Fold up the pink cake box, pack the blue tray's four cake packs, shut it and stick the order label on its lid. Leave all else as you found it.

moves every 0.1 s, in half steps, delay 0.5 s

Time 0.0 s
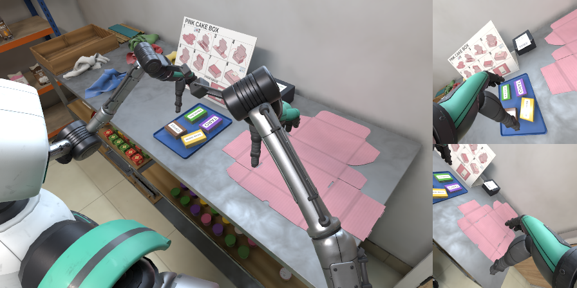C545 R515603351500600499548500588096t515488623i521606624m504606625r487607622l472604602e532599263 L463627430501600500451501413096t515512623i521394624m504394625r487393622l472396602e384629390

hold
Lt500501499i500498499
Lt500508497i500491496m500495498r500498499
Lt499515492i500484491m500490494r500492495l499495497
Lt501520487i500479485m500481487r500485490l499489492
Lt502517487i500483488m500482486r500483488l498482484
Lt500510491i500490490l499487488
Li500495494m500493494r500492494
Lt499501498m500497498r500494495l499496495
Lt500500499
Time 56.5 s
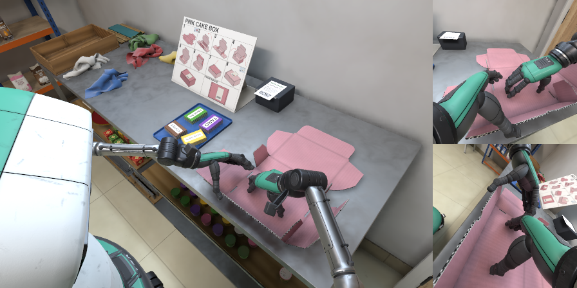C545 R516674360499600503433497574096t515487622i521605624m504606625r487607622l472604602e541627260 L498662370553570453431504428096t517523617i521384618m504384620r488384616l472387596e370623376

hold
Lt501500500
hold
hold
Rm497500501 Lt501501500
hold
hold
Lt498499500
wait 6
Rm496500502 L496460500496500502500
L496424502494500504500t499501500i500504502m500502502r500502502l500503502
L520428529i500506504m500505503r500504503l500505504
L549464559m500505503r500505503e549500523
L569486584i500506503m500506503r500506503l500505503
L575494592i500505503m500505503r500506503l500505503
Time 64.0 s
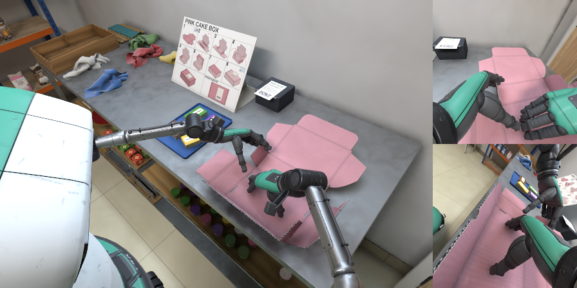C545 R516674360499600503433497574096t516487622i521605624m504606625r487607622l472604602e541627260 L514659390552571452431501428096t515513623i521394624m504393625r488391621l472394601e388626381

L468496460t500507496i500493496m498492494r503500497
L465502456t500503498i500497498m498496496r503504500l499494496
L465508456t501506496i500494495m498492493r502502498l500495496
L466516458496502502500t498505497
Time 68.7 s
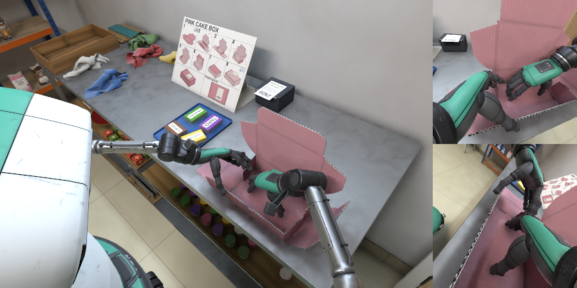C545 R516674360499600503433497575096t515488622i521605624m504607625r487607622l472604602e541627260 L499659372553570453431503428096t515507623i521403627m509390624r486397620l472400604e371622376

Lt500499501i500501498m495510501
Lt500502500i500496499
Lt500502500i500496499m495507501
L502516502494500504500t499502499i500497499m495506501l499497499
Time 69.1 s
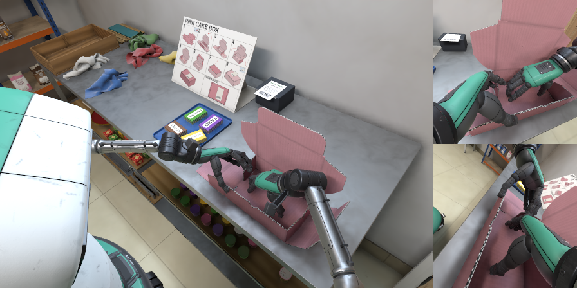C545 R516674360499600503433497575096t515488622i521605624m504607625r487607622l472604602e541627260 L499659372553570452431503428083t515500626i521411628m509394624r486398621l472403606e371622377

Lt500502499
Li500498500m495505501
Li500499500m495506501r502505501l499500500
hold
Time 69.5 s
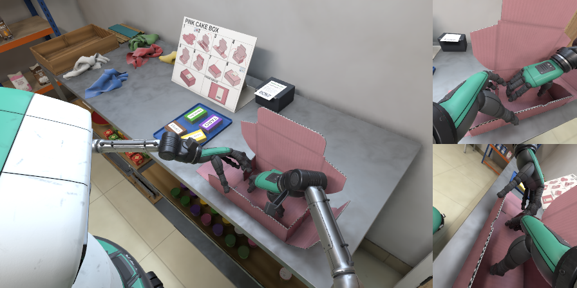C545 R516674360499600503433497575096t515488622i521605624m504607625r487607622l472604602e541627260 L499659372552571452431503428088t515505625i521408626m509395624r486403621l473409609e371622377

hold
Lt500500501
Ll500498499
hold
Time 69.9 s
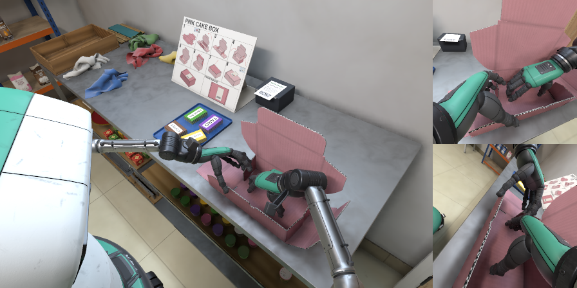C545 R516674360499600503433497575096t515488622i521605624m504607625r487607622l472604602e541627260 L499659372552571452430503428091t515507624i521406626m509395624r486404621l472407608e371622377

hold
hold
Rm496499501 Lt499499500
hold
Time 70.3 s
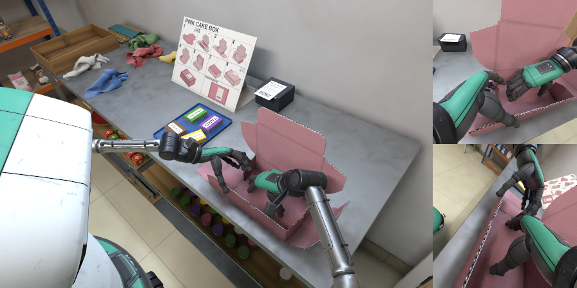C545 R516674360499600503433497574096t515488622i521605624m504607625r487607622l472604602e541627260 L499659372552571452430503428093t516509624i521406625m509395624r486404621l473410609e371622377

hold
hold
hold
hold
Rm497499502
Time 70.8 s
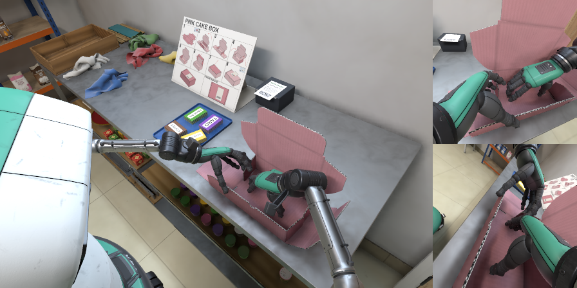C545 R516674360499600503433497574096t515487622i521605624m504607625r487607622l472604602e541627260 L499659372552571452430503428092t515508624i521406625m509395624r486404621l473411609e371622377

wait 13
R502502502
R502466504
R504430506t501501501 L500514500
R506404500500502500500t497509503i500498501m502497500r500497500l500498501
R521398483506500508500t497515502i500492501m503492499r500492500l500494503e523466479
R538402468515500515500t497515501i500489501m502489499r500489500l500492504e525474452
R561420450519500519500t499509499i500488500m501491499r500489500e524486427
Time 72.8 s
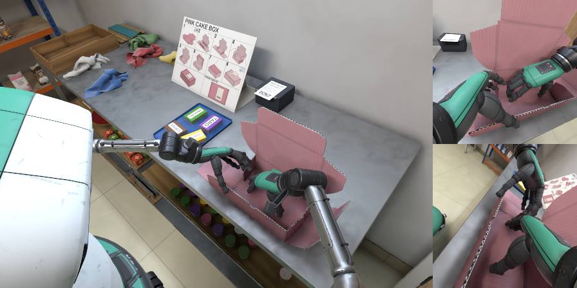C545 R516672360499600501434499575096t518491623i521605624m501606627r487607622l472604602e541626261 L499660372552570452430503428093t515509624i521406625m509396624r486405621l473410609e371623377

R574436436521500519500t499508499i500489499m500490499r500489500l500495502e517494413
R582448427523500521500t500503500i500489500m500489500r500489500l500493503e511498409
R584454425523500523500t500505500i500495500m500488500r500489500l500488502e503498414
R584476427523500523500i500494500m500495500r500496500l500490502
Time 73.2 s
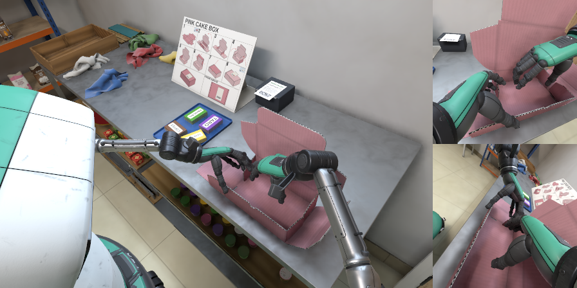C545 R520652358495600506434492575078t516504625i521597626m504598626r487599622l472599605e545620257 L499659372552570452430503428092t515509624i521406625m510397624r486405621l473410609e371622377

R582496429525500525500t500499500i500499500r500496500
R580524431528500526500t500507500i500495500m500499500l500499500
R580538433530500526500t500501500i500498500m500498500
R576546436527500524500t500507500i500496500
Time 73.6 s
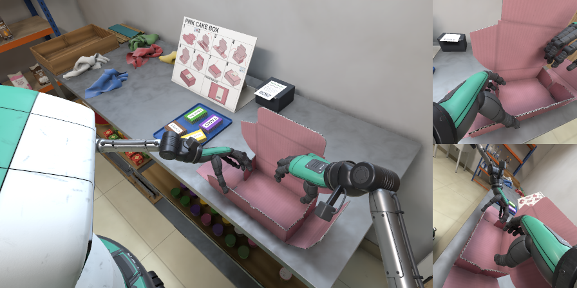C545 R537639343480595524438469572057t515512624i521584625m504583625r488583622l472586609e548619239 L499659372552571452431503428092t515509624i521406625m509397624r486405621l473410609e371622377

R567542444525500523500t500498500i500501500m500498500e485522487
R546530461517500517500i500501500
R525518479509500510500
R510510493
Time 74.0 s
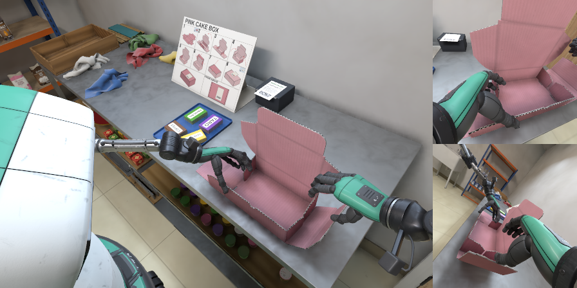C545 R552642329464583542445445563051t515515624i521580625m504582625r488581622l472583609e544623226 L499659372552571452430503428092t515509624i521406625m509397624r486405621l473410609e371622377

hold
R502502502500498500500
hold
R500500500500500500500
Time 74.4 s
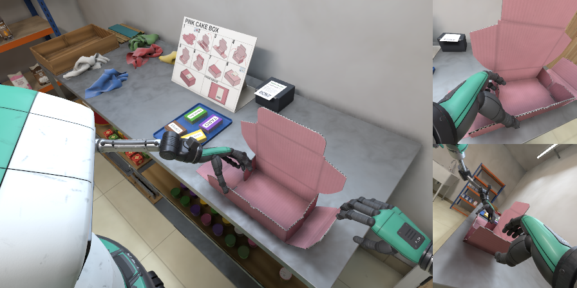C545 R560647322456574551452433556051t515514624i521580625m504580625r488581622l472583609e542626224 L499659372552571452430503428092t515509624i521406625m509397624r486405621l473409609e371622377

hold
hold
hold
R502502502
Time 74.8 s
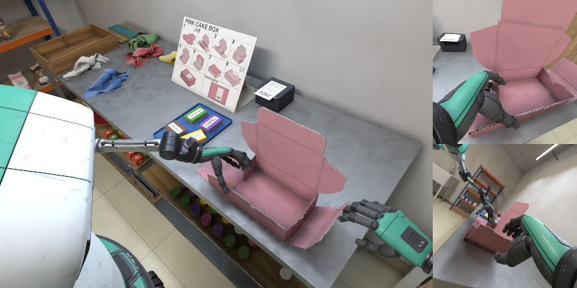C545 R560647322455574550451433556052t515514624i521580625m504580625r488581622l472583609e542626225 L499659372552570452430503428092t515509624i521406625m509397624r486405621l473409609e371622377

R510506493
R523516479
R532530470
R534548470
R521556483
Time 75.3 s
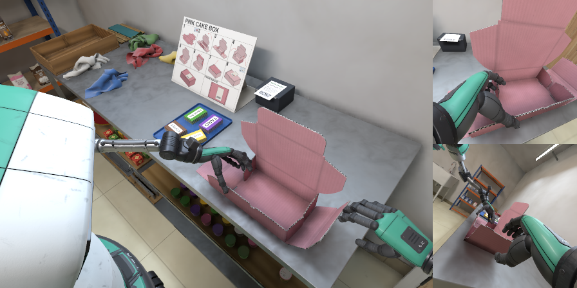C545 R560647322456574550451433556052t515514624i521580625m504580625r488581622l472583609e542626225 L499659372552570452430503428092t515509624i521406625m509397624r486405621l473409609e371622377

R500554500
R473538524
R449512547e494510498
R435486562
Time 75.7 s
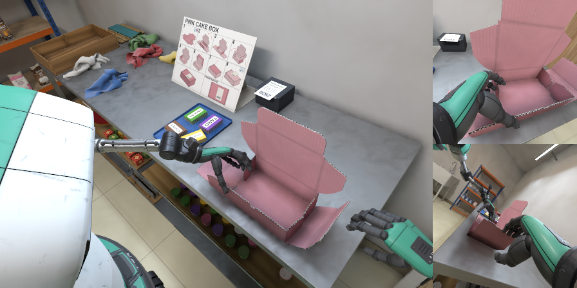C545 R566654317456574551451433556052t515514624i521580625m504580625r488581622l472583609e542627226 L499659372552571452430503428092t515509624i521406625m509397624r486405621l473409609e371622377

R432470564
R434468564
R435470562
R441482557500500500500
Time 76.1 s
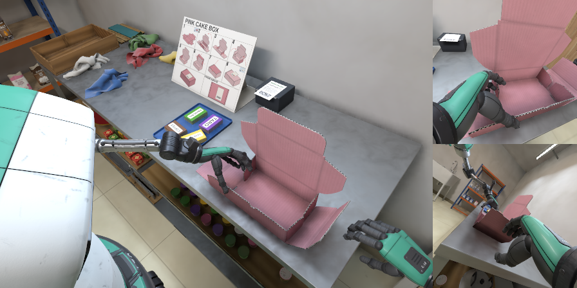C545 R561660321455574550451433556052t515514624i521580625m504580625r488581622l472583609e540630228 L499659372552571452430503428092t515509624i521406625m510397624r486405621l473409609e371622377

R449496549496500496500e501502514
R458510538492500492500i500501500r500499500l500499500
R472518528489502489500
R477522521487502489500t500501500i500500501m500499500l500499500
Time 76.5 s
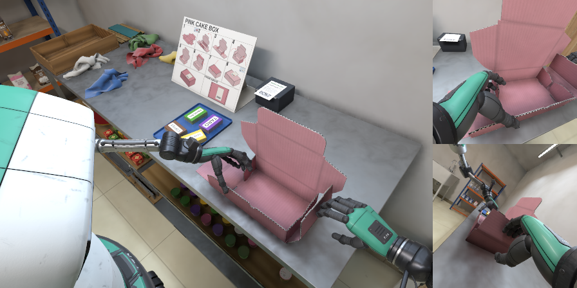C545 R548654334456574550451433556051t515514624i521579625m504580625r488581622l472583609e539632229 L499659372552571452430503428092t515509624i521406625m509397624r486405621l473409609e371622377

R481524519485500487500
R483524515481498485500t500502500i500499500r500497500l500498500 L498514500
R487520511477496479500t501510499i500494499m500498500
R490518509472494474500t501511499r500494500l500494500
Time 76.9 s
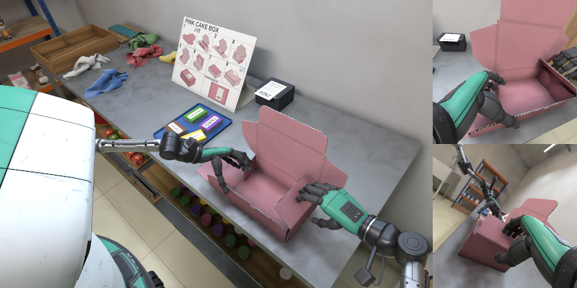C545 R539655342459579546448438559051t515514624i521579625m504580625r488580622l472582609e540632232 L499660372552570452430503428092t515509624i521406625m510396624r486406621l473409609e371622377

R492516506470492472500t500505499i500497499m500498500
R492516506470490474500t500504500i500496500m500496500r500494500l500494500
R492516504472490474500
R494514504472488472500t500504500l500497500
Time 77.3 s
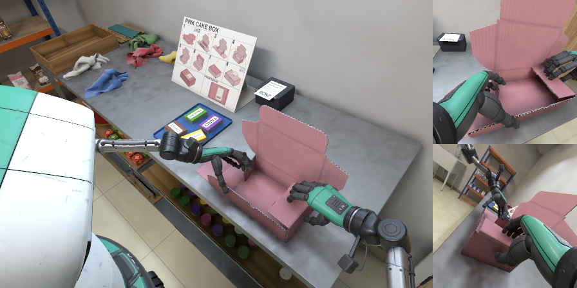C545 R536660344470589533440455566044t515519624i521577625m504578625r488578622l472580609e542630235 L499659372552570452430503428093t515509624i521406625m510396624r486406621l473409609e371622377

R494514502472488472500t500506499i500497500m500498500l500497500
R498510502479490477500m500498500r500498499l500497500
R502508498489492487500i500497500m500498500
R504504498t501506499i500497499m500498500l500498500
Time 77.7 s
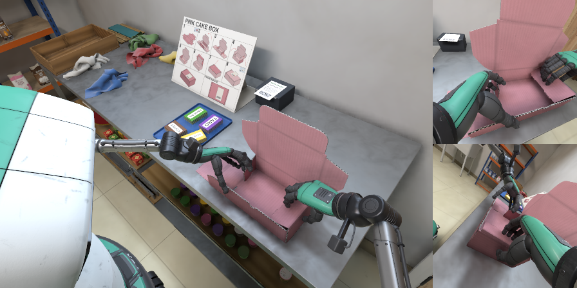C545 R536663344484598515431478569038t515521624i521573625m504575625r488572622l472574609e545625242 L499659372552570452430503428093t515509624i521406625m510396624r486406621l473409609e371622377

R506504496500496500500i500496499m500498500e504492500
R506502496m500498500
R506500496500496500500t500504500i500495500m500498500l500499500
R506500498i500494500m500497500
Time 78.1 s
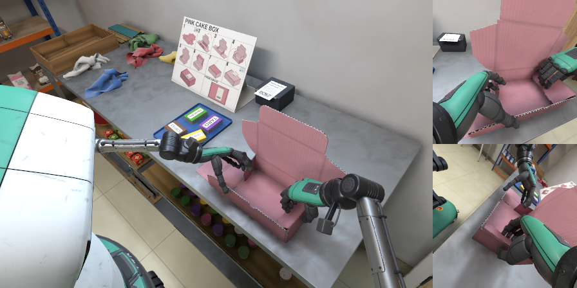C545 R536665344500600501424499565033t515524624i521572625m504573625r488570621l472571609e546622248 L499659372552570452430503428093t515509624i521406625m510396624r486406621l473409609e371622377

Rt499500500l500498500
Rt500501500i500494499m500497500l500497500
Rt500503500i500495499
hold
